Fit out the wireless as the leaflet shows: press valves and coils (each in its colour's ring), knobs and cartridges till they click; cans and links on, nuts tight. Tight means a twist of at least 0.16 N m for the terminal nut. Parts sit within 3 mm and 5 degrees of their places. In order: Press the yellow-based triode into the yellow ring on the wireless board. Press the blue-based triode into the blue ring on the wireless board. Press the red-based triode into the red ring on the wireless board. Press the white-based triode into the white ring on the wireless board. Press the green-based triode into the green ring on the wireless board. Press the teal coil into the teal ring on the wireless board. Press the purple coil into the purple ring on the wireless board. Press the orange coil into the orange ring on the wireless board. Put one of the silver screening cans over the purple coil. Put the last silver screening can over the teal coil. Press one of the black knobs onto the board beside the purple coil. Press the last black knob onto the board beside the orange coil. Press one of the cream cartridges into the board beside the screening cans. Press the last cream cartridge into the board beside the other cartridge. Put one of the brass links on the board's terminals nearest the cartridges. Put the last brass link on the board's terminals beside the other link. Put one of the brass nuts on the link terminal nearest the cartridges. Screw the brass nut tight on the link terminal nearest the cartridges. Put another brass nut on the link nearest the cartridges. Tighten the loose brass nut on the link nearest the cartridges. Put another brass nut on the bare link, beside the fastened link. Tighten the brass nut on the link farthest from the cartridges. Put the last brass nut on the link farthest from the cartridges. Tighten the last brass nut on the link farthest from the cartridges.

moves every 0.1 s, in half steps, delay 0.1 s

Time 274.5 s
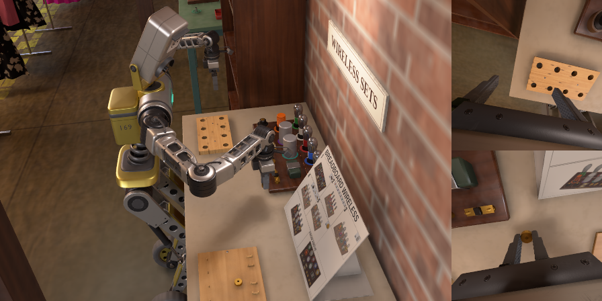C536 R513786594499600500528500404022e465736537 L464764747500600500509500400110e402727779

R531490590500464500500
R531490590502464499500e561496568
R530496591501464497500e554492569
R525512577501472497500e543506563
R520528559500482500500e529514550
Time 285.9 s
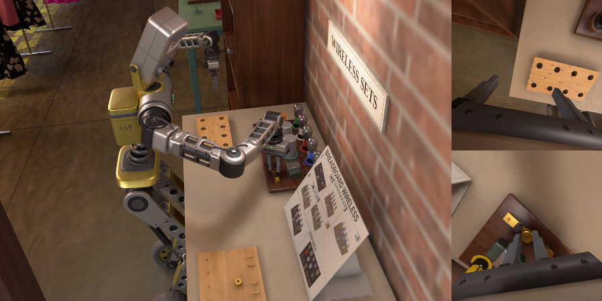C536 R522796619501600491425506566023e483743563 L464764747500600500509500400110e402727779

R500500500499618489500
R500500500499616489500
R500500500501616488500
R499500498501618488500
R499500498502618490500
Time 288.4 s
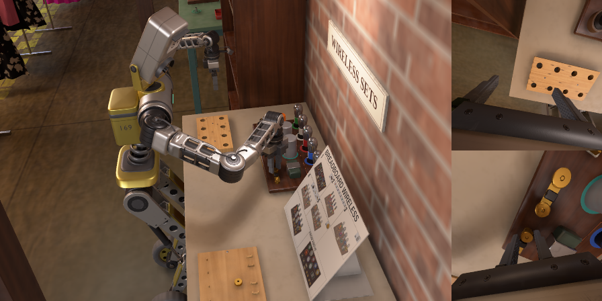C536 R522796619500600491554508584030e483747564 L464764747500600500509500400110e402727779

R500500500500384509500
R500500500498382510500
R502500499498382510500
R500500500499384512500
R500500500499384512500
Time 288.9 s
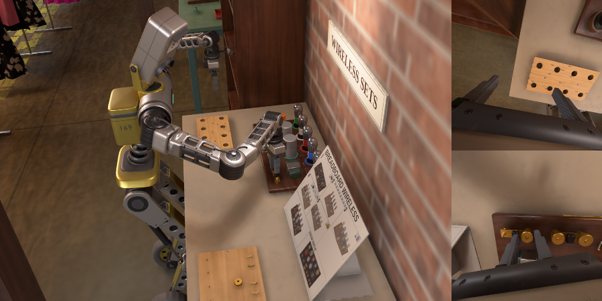C536 R522796619501600491447509584030e483743563 L464764747500600500509500400110e402727779

R502500499501382511500
R500500500501382511500
R500500500498384510500
R500498500498384510500
R500500500499382512500
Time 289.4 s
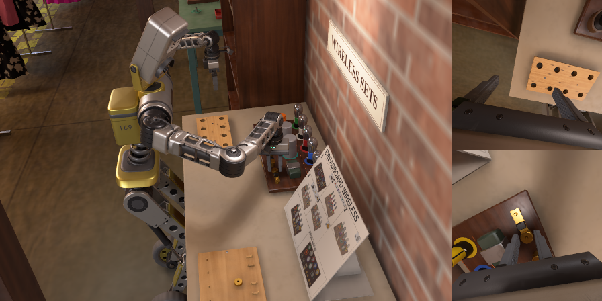C536 R522796619501600491401500489030e484740563 L464764747500600500509500400110e402727779

R500500500499382512500
R500500500500384509500
R500500500500384509500
R500500500499382512500
R501500502499382512500
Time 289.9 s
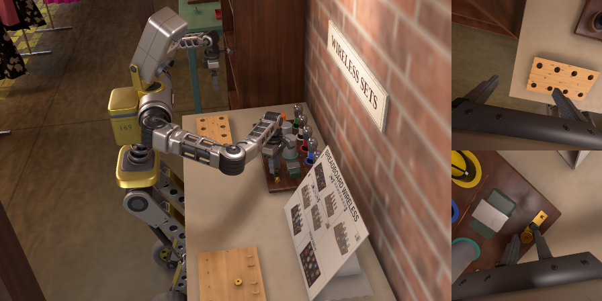C536 R522796619501600492467493406030e484738562 L464764747500600500509500400110e402727779

R501500502498384510500
R500500500499420507500
R500500500499466503489
R500500500
hold
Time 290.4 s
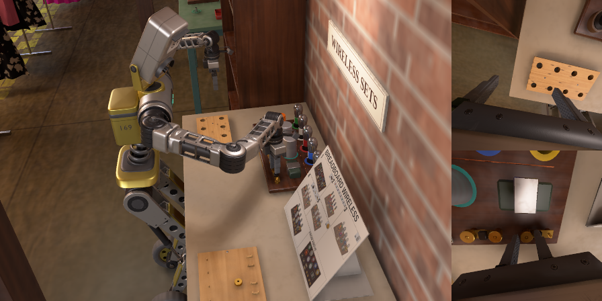C536 R522796619501600492537492407023e484737563 L464764747500600500509500400110e402727779

hold
R500500500500502500495
R500500500501536497500
R500500500501584493500
R500500500502610490500
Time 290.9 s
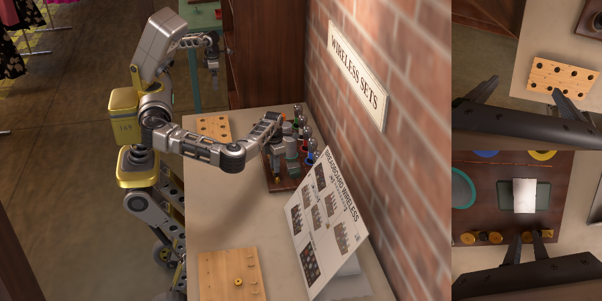C536 R522796619501600492517492402023e484737563 L464764747500600500509500400110e402727779

R500500500501616488500
R500500500501618488500
R500500500502618490500
R500500500502616490500
R500500500501616488500
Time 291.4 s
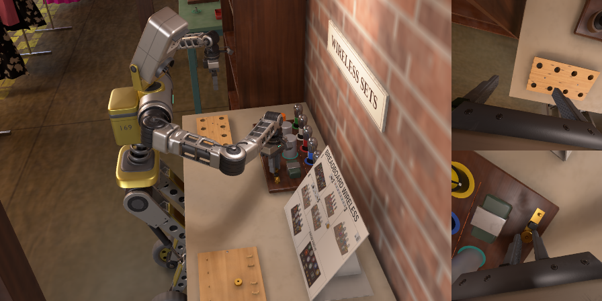C536 R522796619501600491419496442023e484740563 L464764747500600500509500400110e402727779

R500500500501618488500
R500500500501618488500
R500500500501618488500
R500500500501618488500e496506497
R500500500501616488500
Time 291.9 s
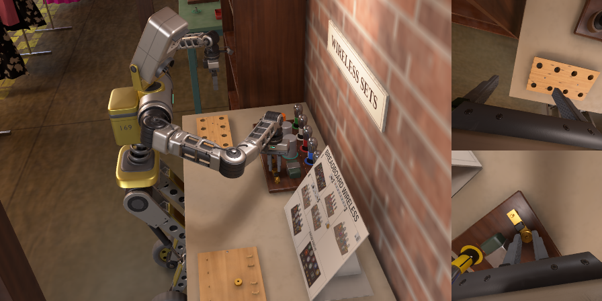C536 R522796619501600491412505548023e483743563 L464764747500600500509500400110e402727779

R500500500501616488500
R500500500501618488500
R500500500499618489500
R500500500500616491500
R500500500502616490500
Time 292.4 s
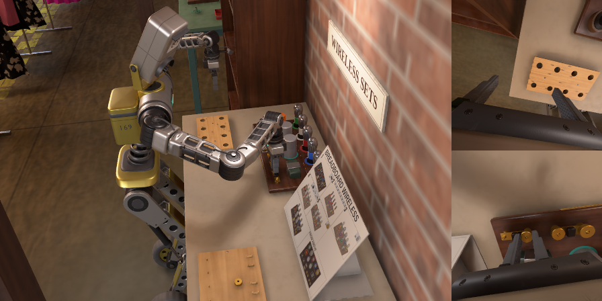C536 R522796619500600491505509599022e483746564 L464764747500600500509500400110e402727779

R500500500501618488500
R500500500501618488500
R500500500501616488500
R500500500502616490500
R500500500502618490500
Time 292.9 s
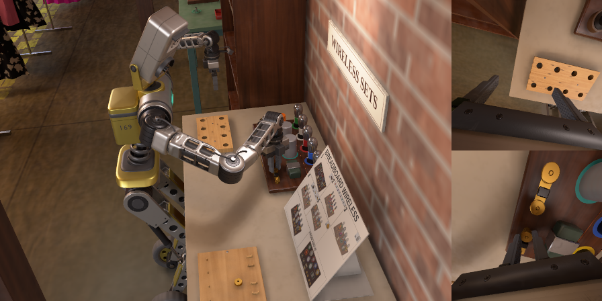C536 R522796619501600491592503539023e482750565 L464764747500600500509500400110e402727779

R500500500502616490500
R499500498501582493500
R499500498498534496500
hold
R500500500500500500500
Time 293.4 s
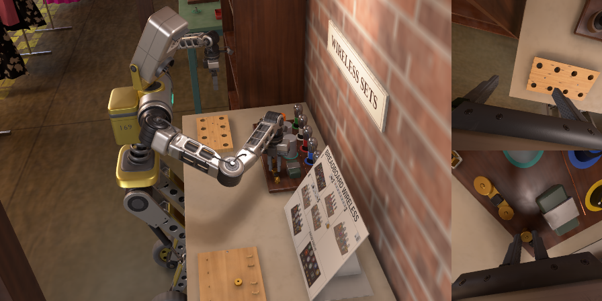C536 R522796619501600492595497469022e481753566 L464764747500600500509500400110e402727779

hold
R500500500500500500510
R499500498500500500508
hold
hold
R501500502500498500500
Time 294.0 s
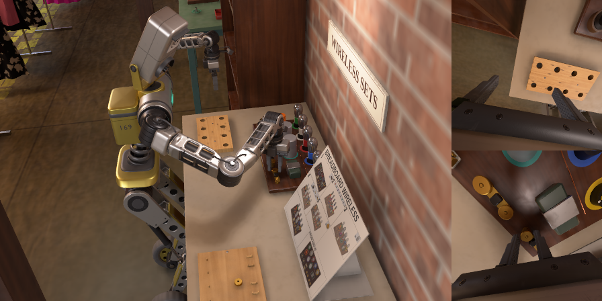C536 R522796619501600492595497469030e481753565 L464764747500600500509500400110e402727779

R501500502499466503500
R500500500499422507500
R499500498500396509500
R500500500500390509500
R500500500498390510500
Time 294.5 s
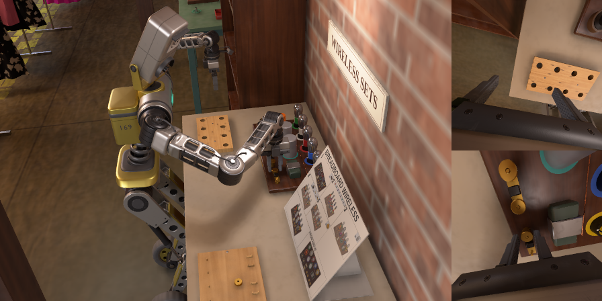C536 R522796619501600492596502529030e482750564 L464764747500600500509500400110e402727779

R500500500498390510500
R500500500498390510500
R500500500498390510500
R500500500500390509500
R500500500501390511500
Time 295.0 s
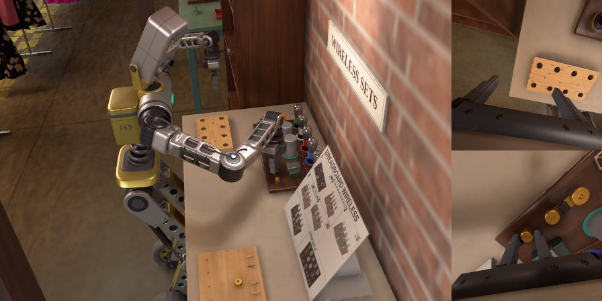C536 R522796619501600491522509597030e483746564 L464764747500600500509500400110e402727779

R500500500499390512500
R502500499498390510500
R500500500500390509500
R500500500500390509500
R500500500500390509500
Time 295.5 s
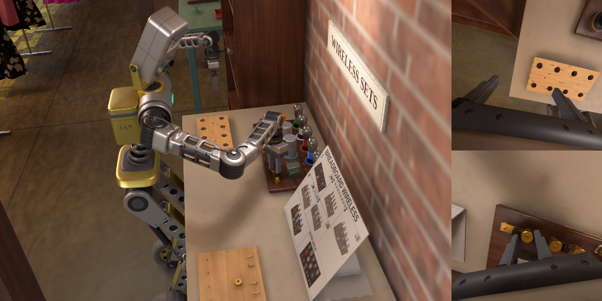C536 R522796619501600491419506558030e483742563 L464764747500600500509500400110e402727779

R500500500498390510500
R500500500498390510500
R500498500499390512500
R502500499499390512500
R502500499500390509500
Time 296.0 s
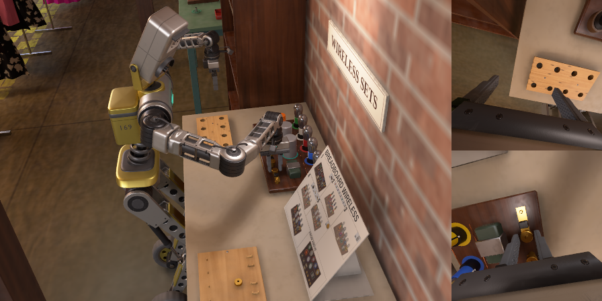C536 R522796619501600491405498468030e484740563 L464764747500600500509500400110e402727779

R500500500500390509500
R498500501498390510500
R501500502498390510500
R500500500498390510500
R500500500499390512500
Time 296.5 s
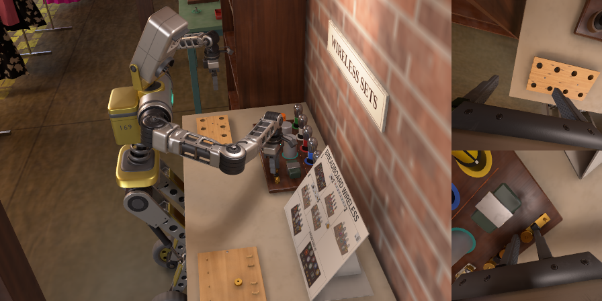C536 R522796619501600491481492402030e484737563 L464764747500600500509500400110e402727779

R500500500501392511500
R500500500501424506500
R500500500499468503489
hold
hold
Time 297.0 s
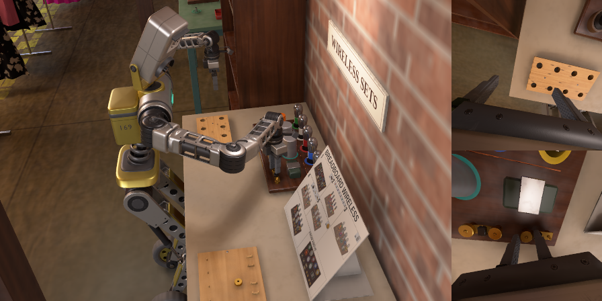C536 R522796619501600492546493412023e484736563 L464764747500600500509500400110e402727779

R500500500500534496500
R500500500501578493496
R500500500500602491500
R500500500500608491500
R500500500502608490500
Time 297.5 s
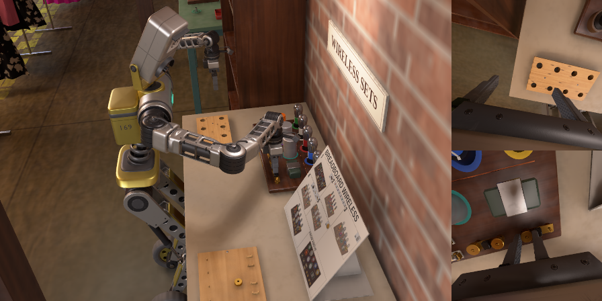C536 R522796619501600491478492403023e484738563 L464764747500600500509500400110e402727779

R500500500501608488500
R502500499501610488500
R502500499502610490500
R500500500502608490500
R499500498502606490500e500502500
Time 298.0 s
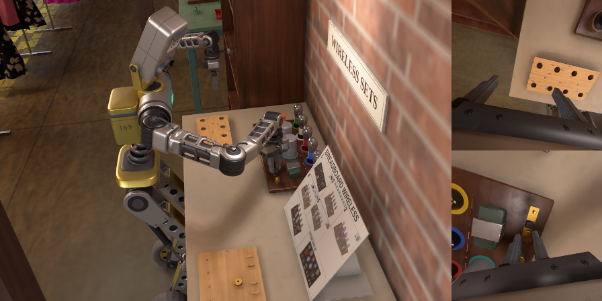C536 R522796619501600491408497460023e484740563 L464764747500600500509500400110e402727779

R499500498501576493500
R500500500498532496510
R500500500499506498507
hold
hold
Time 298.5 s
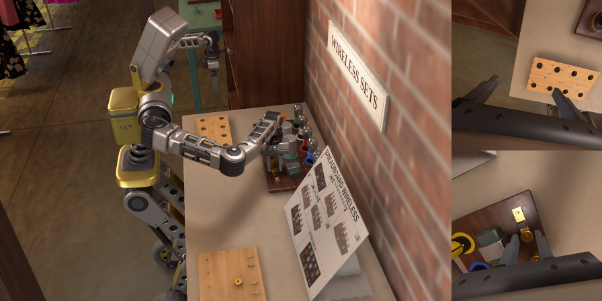C536 R522796619501600491400502504030e484740563 L464764747500600500509500400110e402727779

hold
R500500500499468503500
R500500500499426507500
R498504501506404508500
R496508505515400508500
